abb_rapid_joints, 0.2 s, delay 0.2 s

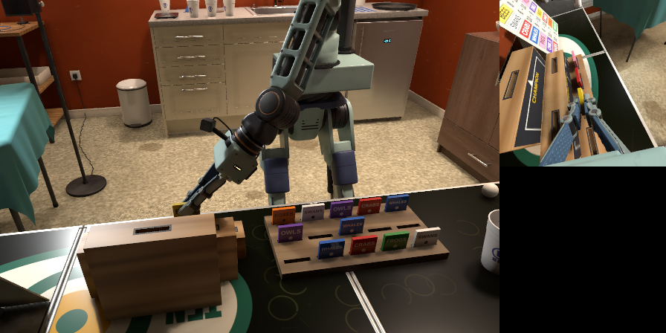R joints 12 58 -22 93 123 -26 121, 490 -435 136, -3 -68 -73, -100 3 1, 8. Torso joints 373. Base. Camera 1135 -416 596, -85 15 -50, 18 98 -2
MoveAbsJ [12.0,58.0,-21.6,93.2,123.0,-26.2,121.4], vmax, fine, tool0;
g_MoveTo 7.7;
Set_torso [372.8];
Set_base [0.0,0.0,0.0];

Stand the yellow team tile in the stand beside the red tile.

MoveAbsJ [12.9,60.4,-22.0,91.1,122.4,-25.0,121.9], vmax, fine, tool0;
g_MoveTo 0.0;
